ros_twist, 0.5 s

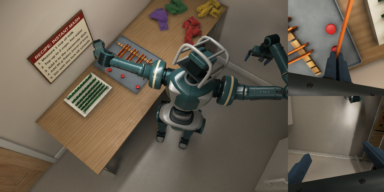R 313 -365 1161, 0 0 -100, 0 100 0, 110. L 214 682 909, 1 0 -100, -49 87 -1, 3. Base. Camera -610 72 2379, 38 14 -91, 27 -96 -3

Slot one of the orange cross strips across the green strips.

right_twist: {linear: {x: 0.000, y: 0.000, z: 0.000}, angular: {x: 0.00, y: 0.00, z: 0.00}}
right_gripper: {position: 0.110}
left_twist: {linear: {x: -0.162, y: 0.024, z: 0.002}, angular: {x: -0.01, y: 0.00, z: 0.72}}
left_gripper: {position: 0.000}
cmd_vel: {linear: {x: 0.000, y: 0.000}, angular: {z: 0.000}}
